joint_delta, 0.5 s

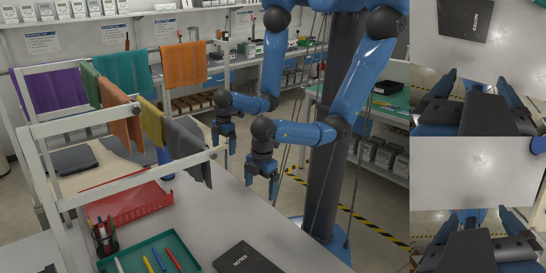R joints -4 0 116 0 -115 4, 418 -195 220, 0 0 -100, 0 -100 0, 94. L joints -14 18 92 0 -110 14, 525 105 222, 0 0 -100, 0 -100 0, 94. Torso joints 801. Base. Camera 1160 640 834, -55 -71 -45, -78 63 -5

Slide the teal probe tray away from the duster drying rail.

R499500501500500501500 L501500501500500499500 B512520485
